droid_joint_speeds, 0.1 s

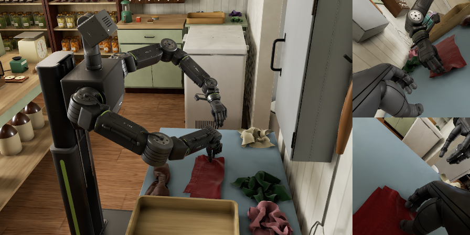R joints 69 20 -90 75 93 -45 -36, 529 34 779, 0 0 -100, 14 99 0, 22, tips 13 22 105, 20 57 106, 5 57 105, -9 34 55, -18 32 50. L joints 100 52 -130 89 -8 29 86, 553 194 865, 12 -29 -95, -39 87 -31, 27, tips 12 -20 104, 20 -59 105, 5 -59 105, -8 -34 56, -18 -33 50. Torso joints 677. Base. Camera 561 -1253 1675, -13 87 -47, 99 13 -3

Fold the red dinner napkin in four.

[0.17, 0.03, -0.09, 0.10, 0.10, -0.01, 0.09, 0.69, 0.000, 0.000, 0.000, 0.000, 0.014, 0.000, 0.000, 0.012, 0.000, 0.000, 0.000, 0.000, 0.000, 0.000, 0.000, 0.00, 0.00, 0.00, 0.00, 0.00, 0.00, 0.00, 0.67, 0.000, 0.000, 0.000, 0.000, 0.000, 0.000, 0.000, 0.000, 0.000, 0.000, 0.000, 0.000, 0.000, 0.000, 0.000, 0.001, 0.000, 0.000, 0.00]
